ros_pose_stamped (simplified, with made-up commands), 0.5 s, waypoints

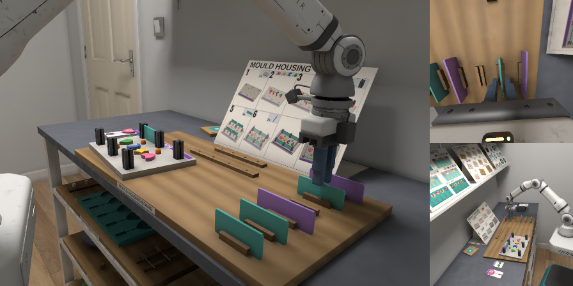R 672 -72 71, 0 0 -100, 96 27 0, 16. Camera 241 -497 305, 41 86 -29, 90 -43 2
pose: {position: {x: 0.6725, y: -0.0717, z: 0.0711}, orientation: {x: 0.606, y: 0.796, z: -0.002, w: 0.000}}
gripper: {position: 0.0158}

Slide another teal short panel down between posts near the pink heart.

pose: {position: {x: 0.6719, y: -0.0716, z: 0.0508}, orientation: {x: 0.604, y: 0.797, z: -0.002, w: 0.000}}
